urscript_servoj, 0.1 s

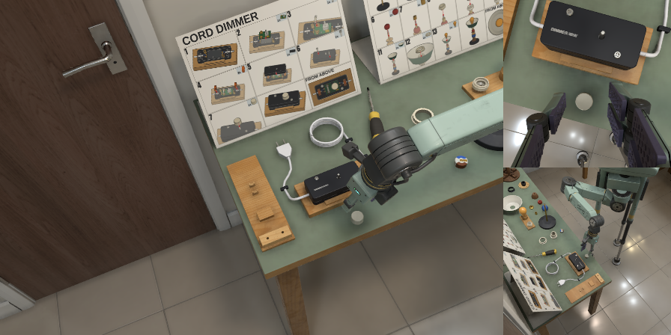R joints 97 99 -78 141 -93 86 77, 563 -164 81, 26 -16 -95, -52 -86 0, 48. Torso joints 582. Base. Camera 437 365 966, 35 -48 -80, -91 -40 -15
servoj([1.6861, 1.7320, -1.3681, 2.4529, -1.6153, 1.4973, 1.3397])
rq_move(153)
set_torso([0.582])
set_base([0.000, 0.000, 0.0000])

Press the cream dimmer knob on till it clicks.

servoj([1.6844, 1.7089, -1.4329, 2.4696, -1.6789, 1.4736, 1.3569])
